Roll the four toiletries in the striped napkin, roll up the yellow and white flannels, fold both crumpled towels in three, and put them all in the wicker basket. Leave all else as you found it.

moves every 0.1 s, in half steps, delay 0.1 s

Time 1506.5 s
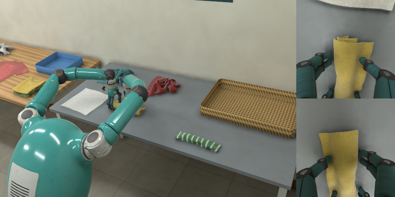C534 R449783639501600502450502413069t500456645i512542647m488542646e469707568 L420782655501600502550498586069t500543646i512458647m488458647e347710639

hold
Rt500504500i500497500m500497500 Lt500497500i500503500m500503500
L500500500
Rt500503500
Rt500503500i500497500m500497500 Lt500497500i500502500m500502500
Rt500503500i500497500m500497500 Lt500497500i500503500m500503500
Ri500498500m500498500 Lm500502500
Rt500504500i500497500m500497500 Lt500497500i500503500m500503500
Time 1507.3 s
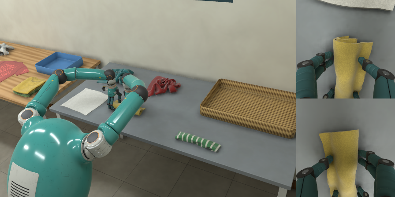C534 R448783639501600502450502413059t500462646i512538647m488538647e469707568 L420782655501600502550498586059t500539646i512462647m488462647e347710639

Ri500497500m500497500 Lt500496500i500503500m500503500
Rt500503500m500497500 Lm500503500
Rt500503500i500497500m500497500 Lt500496499i500503499m500503499
Rt500503500i500497500m500497500 Lt500497499i500504499m500504499
Rt500503500i500497500m500497500 Lt500497500
Rt500503500i500497500m500497500 Lt500498500i500503500m500503500
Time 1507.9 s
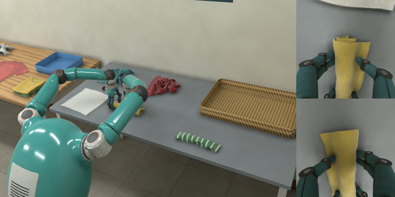C534 R448783639501600502450502413050t500467646i512534647m488533647e469707568 L420782655501600502550497586049t500533645i512467646m488467646e347710639

Rt500503499i500497499m500497499 Lt500498500
Rt500503499i500496499m500497499 Lt500498499i500503500m500502500
Rt500503500m500497500 Lt500497499m500502500
Rt500502500 Lt500498500m500502500
Rt500502500i500498500m500498500 Lt500498500i500502500m500502500
Rt500502500i500498500m500498500 Lm500502500
Rt500502500i500498500m500498500 Lt500498500i500502500m500502500
Rt500502500i500498500m500498500 Li500502500m500502500
Rt500502500i500498500m500498500
Ri500498500m500498500 Lt500498500i500502500m500502500
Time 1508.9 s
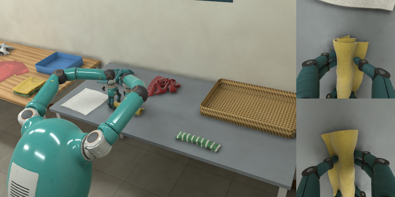C534 R448783639501600502450502413036t500474645i512527646m488526646e469707568 L420782655501600502550497586037t500527645i512473646m488473646e347710639

Rt500502500i500498500m500498500
Ri500498500m500498500 Li500502500m500502500
Rt500502500i500498500 Lt500499500
Ri500498500m500498500 Lt500499500
Rt500502500i500498500 Lt500498500i500501500m500501500
Ri500498500 Li500501500m500501500
R500500500t500502499i500498500m500498500 Lm500502500
R500496500i500498500 L500496500i500502500
R500490500t500502500i500498500 L500490500t500499500
R500482500498500501500 L500482500498500501500m500501500
R500476500m500499500 L500476500t500499500i500501500m500501500
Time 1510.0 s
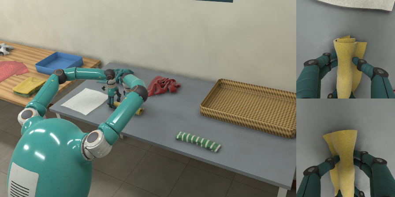C534 R448781639501600502450502413029t500477645i512523646m488523646e469706567 L420781655501600502551498586031t500524645i512476646m488476646e347710639

R500474500498500501500t500502500i500498500 L500474500496500500500t500499500i500501500
R500472500m500498500 L499472498t500499500m500501500
R499464498 L499464498t500499500i500501500
R498454496498500501500t500501500i500498500m500498500e493476492 L498454496t500499500i500501500m500501500
R497450495t500502500e492474493 L498450496t500499500i500501500m500501500
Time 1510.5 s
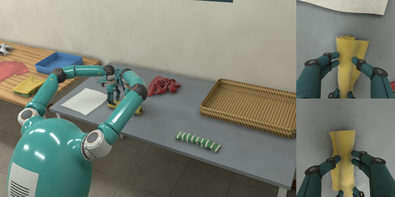C534 R448773639500600500450501414025t500479645i512521646m488521646e468702566 L420772654501600500550500586029t500523645i512477646m488477646e346706638

R498452496e493478492 L498452496t500499501i500502501m500501501
R499470498t500503501i500497501m500496501 L499470498t500497501i500503501m500503501
Ri500497501 Lt500497501i500504501m500503501
R500500500t500501500i500501500m500500501 Lt500496500i500505500m500505500
Ri500498500m500499500 Lt500498500i500502500m500501500
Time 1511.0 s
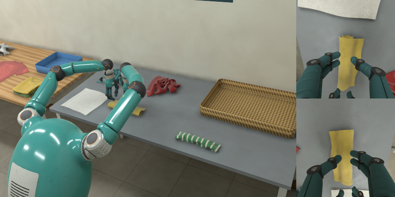C534 R448765638500600500450500414019t500482646i512518647m488518647e467699565 L419764654501600500551500586023t500520646i512481647m488480647e346703637

R500502500t500498500i500501500m500501500 Lt500499500m500501500
R500504500 L500502500t500501500
R500506500t500495500i500504500m500504499 L500506500t500504500i500496500m500497500
R501508502 L501510502
R501510502t500493500i500506500m500507500 L501512502t500507500i500493500m500494500
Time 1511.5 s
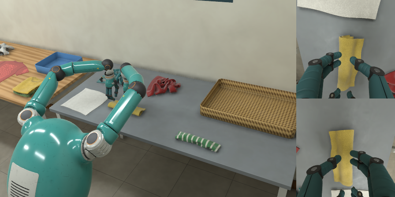C534 R448766638500600500450500414024t500479645i512520647m488520647e467700566 L420765654501600500551500586023t500521646i512481647m488480647e346704637

R501512502i500505500 L501512502m500495500
R500512500t500493500i500507500m500507500 L500512500t500506500i500494500m500494500
R500512500 L500510500t500505500i500494500m500494500
R501510502t500494500i500507500m500507500 L501510502t500506500i500494500m500494500
R501510502t500495500i500506500m500506500 L501510502t500506500i500494500m500494500
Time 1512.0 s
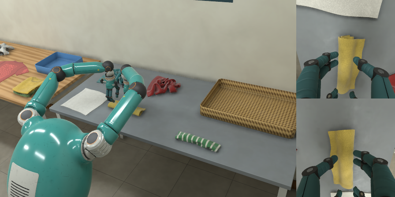C534 R448769639500600500450500414040t500470645i512528647m488528646e468702566 L420768654501600500550500586040t500529646i512472647m488472647e346705637

R501510502t500494500i500507500m500507500 L501512502t500506500i500494500m500494500
R500512500t500494500i500506500m500506500 L501510502t500506500i500494500m500494500
R500512500t500494500i500506500m500506500 L500510500t500506500i500494500m500494500
R501510502t500494500i500506500m500506500 L500510500t500506500i500493500m500493500
R501512502t500494500i500506500m500506500 L501514502t500506500i500494500m500494500
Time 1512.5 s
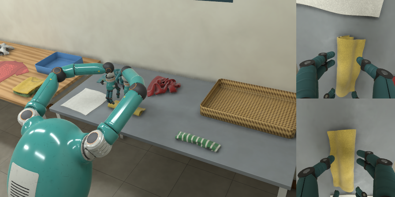C534 R448772639500600500450500414057t500462645i512537647m488537646e468703567 L420771654501600500550500586057t500538646i512464647m488464647e347706638

R499516503 L501518502i500495500m500495500
R500522500502500499500 L500522500t500503500
R500526500 L500526500503500501500
R500528500502500499500e502504499 L500528500
R500530500 L500528500502500499500
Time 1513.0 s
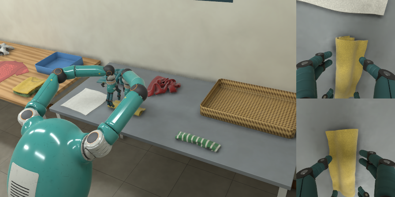C534 R448777639501600501450501414067t500457645i512541647m488541646e469705567 L420777655500600501550499586067t500543646i512459647m488458647e347709639

R500526500502500499500 L500526500
R500522500 L500522500502500499500
R500514500 L500514500
hold
hold
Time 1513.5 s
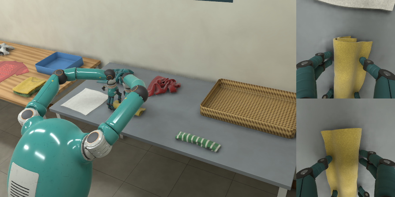C534 R448783639501600502450502413067t500457645i512542647m488541646e469707568 L420782655501600502551498586067t500543646i512458647m488458647e347711639

hold
Rt500502500i500499500m500499500 Lt500498500i500501500m500501500
Rt500505500i500496500m500496500 Lt500495500i500504500m500504500
Rt500509500i500493500m500493500 Lt500499500i500501500m500501500
Rt500510499i500492499m500492499 Lt500496500i500504500m500504500
Rt500509498i500492499m500492499 Lt500496500i500505500m500505500
Rt500508498i500492499m500492499 Li500503500m500503500
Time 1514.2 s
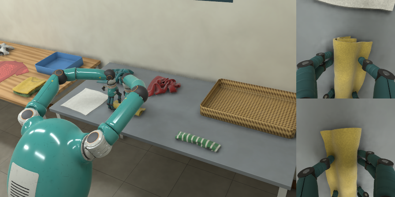C534 R448783639501600502450502413051t500466645i512535646m488535646e469707568 L420782655501600502551498586061t500539646i512461647m488461647e347711639

Rt500505500m500495500 Li500502500m500502500
Rt500502501 Lt500497500i500502500m500502500
Ri500498501m500498501 Lt500494499i500505499m500505499
Lt500492499i500507499m500507499
Lt500491498i500508499m500508499
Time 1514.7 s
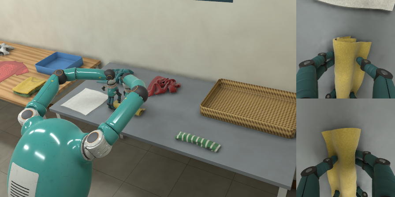C534 R448783639501600502450502413040t500472645i512529646m488529646e469707568 L420782655501600502551498586050t500533645i512466646m488466646e347711639

Rt500498500i500501500m500501500 Lt500492498i500507499m500507499
Rt500496501i500503500m500503500 Lt500495500
Lt500498500i500503500m500503500
Lt500500501
Lm500501501
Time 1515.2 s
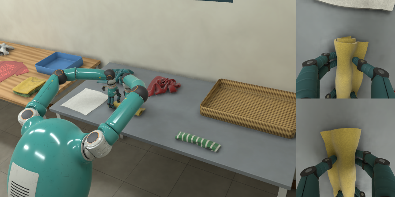C534 R448783639501600502450502413046t500468646i512531646m488531646e469707568 L420782655501600502551498586034t500525645i512474646m488474646e347711639

Rt500502500i500499500m500499500 Lt500501501
Rt500505499i500496500m500496500 Lt500502501i500499501m500499501
Rt500509498i500494499m500494499 Lt500503501i500498501m500498501
Rt500510498i500493499m500493499 Lt500503500m500498500
Rt500508498i500493499m500493499 Lt500499500i500501500m500501500
Rt500506499i500494499m500494499 Lt500494499i500504499m500505499
Rt500505499i500495499m500495499 Lt500491498i500507498m500507498
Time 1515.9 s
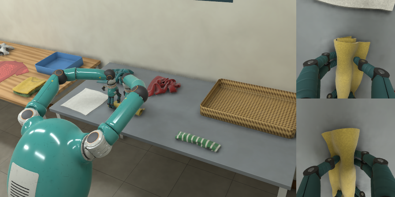C534 R448783639501600502450502413028t500479644i512523646m488523646e469707568 L420782655501600502551498586037t500527645i512473647m488473647e347711639

Rt500502500i500498500m500497500 Lt500491498m500507499
Rt500503500i500496500m500496500 Lt500493498i500506499m500506499
Rt500504500i500496500m500496500 Lt500495499
Rm500495499 Lt500496499i500504500m500505499
Rt500505499i500496499m500495499 Lt500496500i500504500
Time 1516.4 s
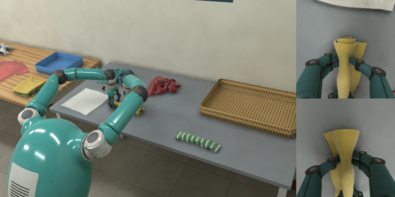C534 R448783639501600502450502413019t500483644i512519645m488519646e469707568 L420782655501600502551498586020t500518643i512481645m488481645e347711639

Ri500496499m500495499 L500502500
Rt500504499i500496499 Lt500496500i500504500m500504500
Rm500496499 Lt500496499i500504499m500504499
Ri500496500 Lt500496499i500504499m500505499
Lt500496499i500504499
Rt500503500m500496500
Rt500504499 Li500504499m500504499
Ri500497499 Lt500496499
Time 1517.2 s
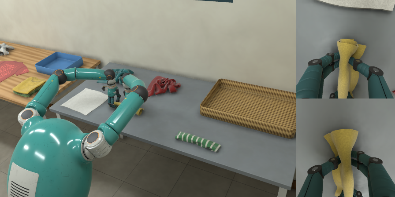C534 R448783639501600502450502413011t500487644i512515646m488515646e469707568 L420782655501600502551498586012t500513644i512485645m488485645e347711639

Rt500505499i500496499m500495499 Lm500505499
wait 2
Ri500495499m500495499
Lt500496499i500504500
Rt500505498
Rm500494498 Li500504499
Ri500495498 Lt500495499i500505499m500505499
hold
Lt500495498m500506499
R500500500 L500500500t500494498
R500496500 L500496500i500505498
R500490500 L501490502m500506498
R500482500 L501484502497500499500
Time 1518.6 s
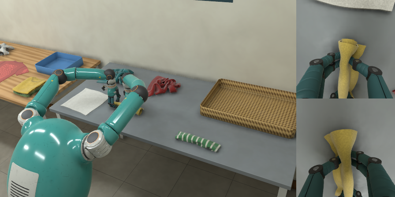C534 R448782639501600502450502413010t500487644i512514646m488514646e469707567 L420781655501600502551498586010t500513644i512486646m488486646e347710639

R500476500498502501500 L500478500i500505499m500506498
R500472500 L499474498498500501500
R498470501498500501500 L499468498
R499462498e493478495 L499460498498500501500
R498454496 L499454498t500495499i500504499
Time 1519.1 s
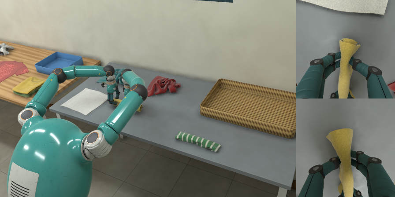C534 R448774639500600500449501414010t500487644i512514646m488514646e468703567 L420773654500600500551500586009t500513644i512486646m488486646e346707638

R497448495 L498450496t500496499m500504499
R497450495 L497450495i500503499
R498450496 L498450496t500497499
R498450496 L498450496t500498499i500502499m500503499
R498450496e490476494 L498450496t500499500i500501500
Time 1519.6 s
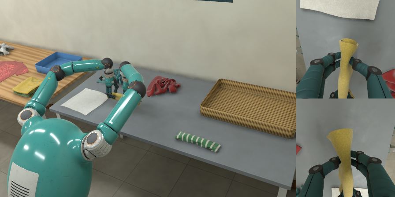C534 R447760638500600501449501414010t500487644i512514646m488514646e467698565 L419759653501600500551500586010t500513645i512486646m488486646e346702636

R498454496e490478494 L498452496t500499500m500502500
R498462496e491482496 L498462496t500499500
R499476498 L499476498
R500488500 L500490500
L500496500t500499500
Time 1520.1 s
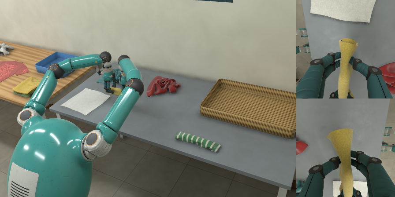C534 R447751637500600500449501414010t500487644i512514646m488514646e465694564 L419751653500600500551500586012t500514645i512485647m488486647e346698635

Li500501500
hold
hold
hold
Lt500497499i500503499
Lt500494498i500505498m500505498
Lt500491496i500507497m500508497
Lt500491496i500507497
hold
hold
Li500506498
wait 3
B501498500
B502496500
B502493500
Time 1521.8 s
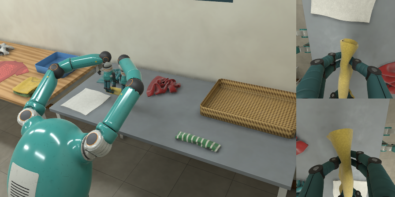C534 R447751637501600500449501414010t500487644i512514646m488514646e466694564 L419751653500600500551500586009t500513645i512487646m488487647e347698634

B503491500
B504489500
B505487499
B505485499
B506483500
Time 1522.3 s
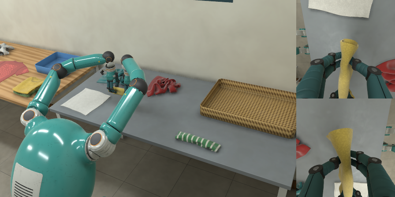C534 R454751636501600500449501414010t500487644i512514646m488514646e473694562 L426751652500600500551500586009t500513645i512487646m488487647e354698633

B507480500
B508478500
B508477499
B509475499
B510473499
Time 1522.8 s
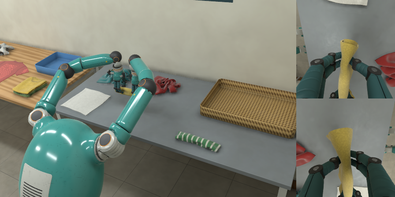C534 R466752634500600500449501414010t500487644i512514646m488514646e485694560 L438751649500600500551500586009t500513645i512487646m488487647e366698631

B510472500
B511470500
B511468499
B512467499
B512466499
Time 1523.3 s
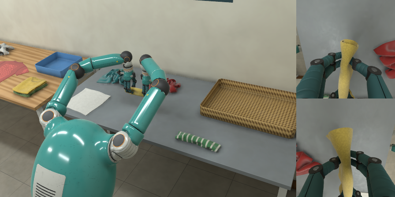C534 R483751631501600500449501414010t500487644i512514646m488514646e503694556 L455751646500600500551500586009t500513645i512487646m488487647e384698628

B513465499
B513464499
B513463500
B514461500
B514461499
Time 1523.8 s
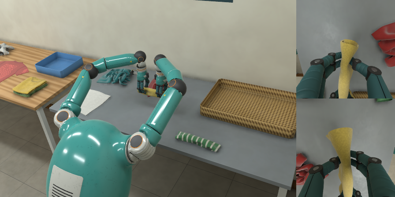C534 R503751627501600500448501414010t500487644i512514646m488514646e523694553 L475751642500600500551500586009t500513645i512487646m488487647e405698624

B514460499
B514460499
B515460499
B515459499
B515459499
